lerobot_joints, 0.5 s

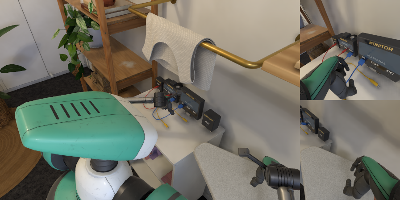R joints 100 102 -70 129 90 -68 33, 432 -343 203, 0 15 -99, 100 0 0, 15, tips 17 25 106, 17 68 108, 7 43 74, -10 40 66, -21 39 59. L joints 78 43 -71 102 34 -85 113, 631 162 67, 30 -29 -91, -65 -76 3, 16, tips 17 -25 106, 17 -69 107, 6 -44 74, -10 -40 66, -21 -39 60. Torso joints 184. Base. Camera -75 -315 868, 56 51 -65, 66 -75 -2
{"right_j1.pos": 100.4, "right_j2.pos": 101.6, "right_j3.pos": -70.3, "right_j4.pos": 128.7, "right_j5.pos": 90.4, "right_j6.pos": -68.2, "right_j7.pos": 32.6, "right_grip.pos": 16, "right_thumb_x.pos": 17.1, "right_thumb_y.pos": 25.4, "right_thumb_z.pos": 106.2, "right_index_x.pos": 17.1, "right_index_y.pos": 68.3, "right_index_z.pos": 107.8, "right_middle_x.pos": 6.6, "right_middle_y.pos": 43.4, "right_middle_z.pos": 74.4, "right_ring_x.pos": -9.6, "right_ring_y.pos": 40.0, "right_ring_z.pos": 65.5, "right_little_x.pos": -21.4, "right_little_y.pos": 38.8, "right_little_z.pos": 59.4, "left_j1.pos": 78.4, "left_j2.pos": 43.2, "left_j3.pos": -70.7, "left_j4.pos": 102.2, "left_j5.pos": 33.9, "left_j6.pos": -84.7, "left_j7.pos": 113.1, "left_grip.pos": 16, "left_thumb_x.pos": 17.1, "left_thumb_y.pos": -25.4, "left_thumb_z.pos": 106.0, "left_index_x.pos": 17.1, "left_index_y.pos": -68.7, "left_index_z.pos": 107.3, "left_middle_x.pos": 6.4, "left_middle_y.pos": -43.6, "left_middle_z.pos": 74.3, "left_ring_x.pos": -9.6, "left_ring_y.pos": -40.1, "left_ring_z.pos": 65.7, "left_little_x.pos": -20.9, "left_little_y.pos": -38.7, "left_little_z.pos": 59.7, "t1.pos": 184.0, "forward.pos": 0.0, "left.pos": 0.0, "turn_left.pos": 0.0}

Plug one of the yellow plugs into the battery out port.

{"right_j1.pos": 100.3, "right_j2.pos": 101.5, "right_j3.pos": -70.4, "right_j4.pos": 128.7, "right_j5.pos": 90.3, "right_j6.pos": -68.1, "right_j7.pos": 32.6, "right_grip.pos": 16, "right_thumb_x.pos": 17.1, "right_thumb_y.pos": 25.3, "right_thumb_z.pos": 106.2, "right_index_x.pos": 16.6, "right_index_y.pos": 68.0, "right_index_z.pos": 107.7, "right_middle_x.pos": 6.6, "right_middle_y.pos": 43.5, "right_middle_z.pos": 73.7, "right_ring_x.pos": -9.6, "right_ring_y.pos": 40.0, "right_ring_z.pos": 66.5, "right_little_x.pos": -20.8, "right_little_y.pos": 38.8, "right_little_z.pos": 59.7, "left_j1.pos": 75.4, "left_j2.pos": 59.3, "left_j3.pos": -71.1, "left_j4.pos": 107.1, "left_j5.pos": 58.6, "left_j6.pos": -50.2, "left_j7.pos": 64.9, "left_grip.pos": 16, "left_thumb_x.pos": 17.2, "left_thumb_y.pos": -24.9, "left_thumb_z.pos": 106.0, "left_index_x.pos": 17.1, "left_index_y.pos": -69.4, "left_index_z.pos": 107.3, "left_middle_x.pos": 6.6, "left_middle_y.pos": -44.0, "left_middle_z.pos": 73.6, "left_ring_x.pos": -9.7, "left_ring_y.pos": -40.1, "left_ring_z.pos": 65.5, "left_little_x.pos": -21.1, "left_little_y.pos": -39.2, "left_little_z.pos": 59.3, "t1.pos": 184.6, "forward.pos": -0.2, "left.pos": 0.0, "turn_left.pos": 0.0}
